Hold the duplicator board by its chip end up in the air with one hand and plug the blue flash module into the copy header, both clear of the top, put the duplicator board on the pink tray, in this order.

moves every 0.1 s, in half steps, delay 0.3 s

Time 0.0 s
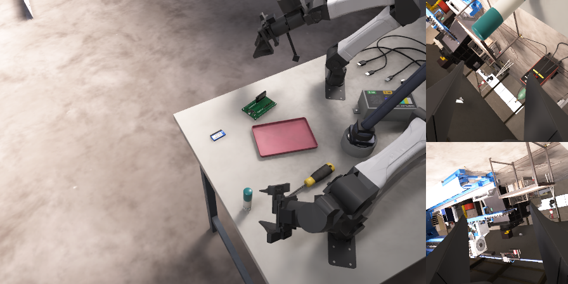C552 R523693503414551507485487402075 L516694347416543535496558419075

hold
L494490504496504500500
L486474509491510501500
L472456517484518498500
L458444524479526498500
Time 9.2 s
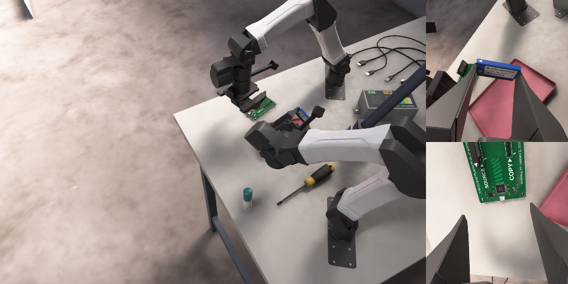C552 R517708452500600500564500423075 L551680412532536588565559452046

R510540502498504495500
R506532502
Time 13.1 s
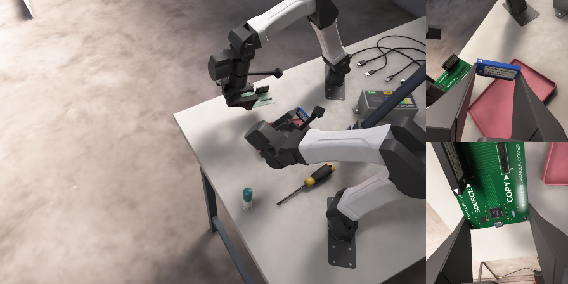C552 R513704450488599500526503404069 L551680412532536588565559452046

R477460499498538516500 L466502514493494491500
R477462499496540516500 L441506524491492486500
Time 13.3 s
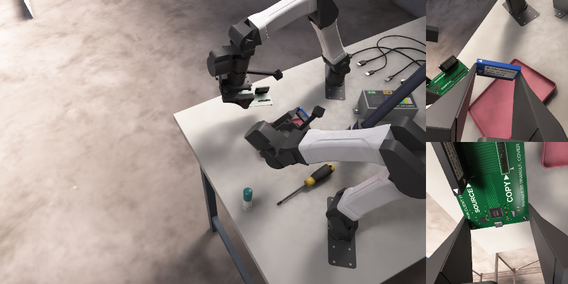C552 R511701449484599502513504401069 L551680412532536588565559452046

R476464501496540516500 L422508527489488485500
R474468500496540516500 L409510533488488482500
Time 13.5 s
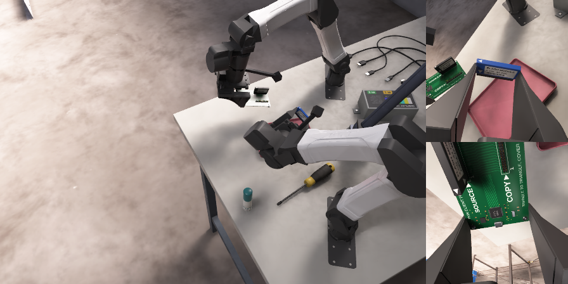C552 R508698449480598503501504400069 L549681413532536587567557452046

R474470500496540516500 L407512534488488482500
R474476500496540516500 L409516534488488482500
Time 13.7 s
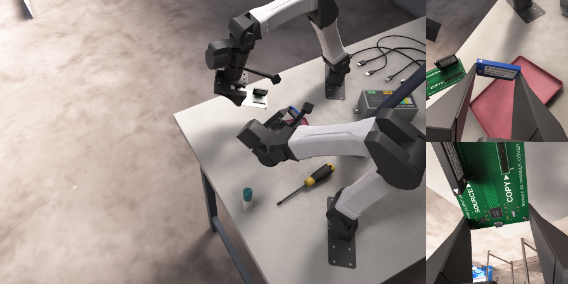C552 R506696448477597505488502401069 L543681415531538587570552452046

R476482501497536512500 L417518529489488485500
R478486502496530509500 L430516524490490487500
